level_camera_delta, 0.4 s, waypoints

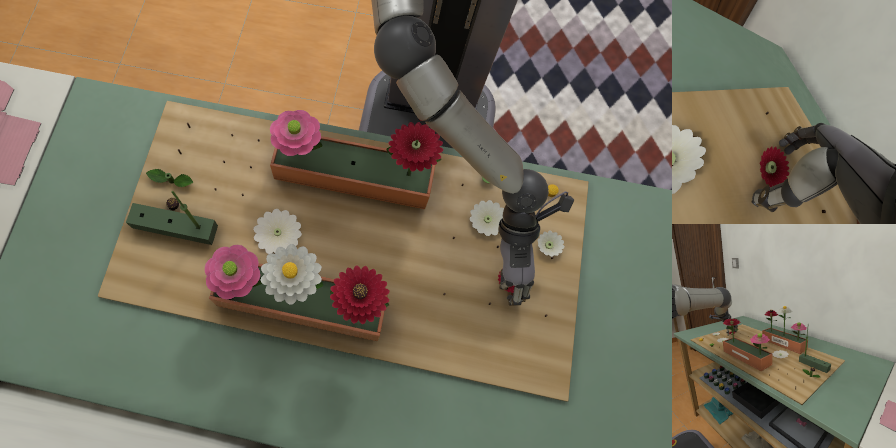R 303 1052 254, 0 100 -2, 4 -2 -100, 60, tips 13 3 105, 20 76 105, 5 75 105, -8 34 54. Base. Camera 1859, -1 95 32, 100 1 0

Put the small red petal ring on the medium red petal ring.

R500500500500500500492t500503500i500493500m500495500r500500501
